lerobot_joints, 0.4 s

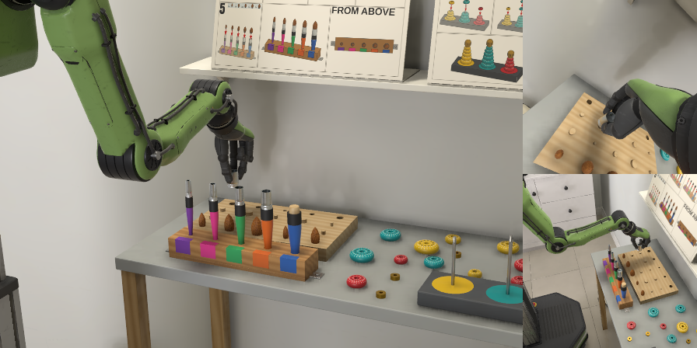R joints 17 0 85 -65 1, 587 -159 126, 0 0 -100, 100 -1 0, 15, tips 15 31 124, 24 61 125, 6 61 125, -10 41 59. Torso joints 861. Base. Camera -969 -985 707, 85 42 -31, 43 -90 -3
{"j1.pos": 17.1, "j2.pos": 0.5, "j3.pos": 85.4, "j4.pos": -65.3, "j5.pos": 0.7, "grip.pos": 16, "thumb_x.pos": 15.1, "thumb_y.pos": 30.7, "thumb_z.pos": 124.0, "index_x.pos": 24.0, "index_y.pos": 61.2, "index_z.pos": 125.3, "middle_x.pos": 6.2, "middle_y.pos": 61.0, "middle_z.pos": 125.3, "ring_x.pos": -10.3, "ring_y.pos": 40.9, "ring_z.pos": 59.3, "t1.pos": 861.1, "forward.pos": 0.0, "left.pos": 0.0, "turn_left.pos": 0.0}

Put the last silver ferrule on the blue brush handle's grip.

{"j1.pos": 13.7, "j2.pos": 9.1, "j3.pos": 100.4, "j4.pos": -78.2, "j5.pos": 14.8, "grip.pos": 0, "thumb_x.pos": 17.1, "thumb_y.pos": 51.6, "thumb_z.pos": 115.9, "index_x.pos": 22.0, "index_y.pos": 49.7, "index_z.pos": 121.8, "middle_x.pos": 6.0, "middle_y.pos": 51.6, "middle_z.pos": 121.5, "ring_x.pos": -10.3, "ring_y.pos": 41.9, "ring_z.pos": 56.6, "t1.pos": 861.1, "forward.pos": 0.0, "left.pos": 0.0, "turn_left.pos": 0.0}
